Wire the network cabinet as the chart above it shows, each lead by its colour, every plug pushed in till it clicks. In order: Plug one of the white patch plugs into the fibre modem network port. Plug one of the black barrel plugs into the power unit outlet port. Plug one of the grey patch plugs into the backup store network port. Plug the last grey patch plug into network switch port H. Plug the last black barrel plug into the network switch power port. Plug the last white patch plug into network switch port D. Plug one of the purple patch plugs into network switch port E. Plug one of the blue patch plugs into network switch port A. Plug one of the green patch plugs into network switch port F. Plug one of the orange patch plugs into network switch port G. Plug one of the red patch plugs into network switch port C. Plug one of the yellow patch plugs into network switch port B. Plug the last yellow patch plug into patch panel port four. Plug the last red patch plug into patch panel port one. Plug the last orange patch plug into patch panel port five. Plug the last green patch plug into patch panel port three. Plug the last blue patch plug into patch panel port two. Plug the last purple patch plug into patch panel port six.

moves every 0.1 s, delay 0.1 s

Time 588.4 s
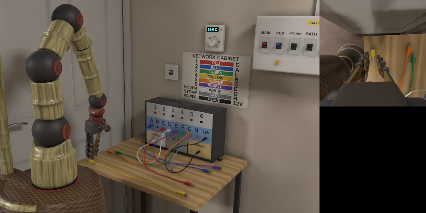C515 R419658614486598510558500581022e414501553

R501508499500499500500
R501514500
R501516500500499500500
R501513499
R501507498
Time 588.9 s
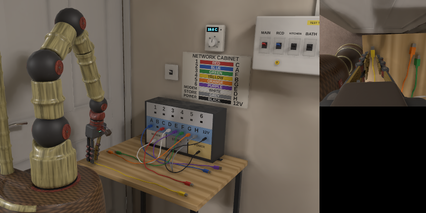C515 R419663615485599509557501582022e415504558

hold
hold
R500499499
R500499500500500500477
hold
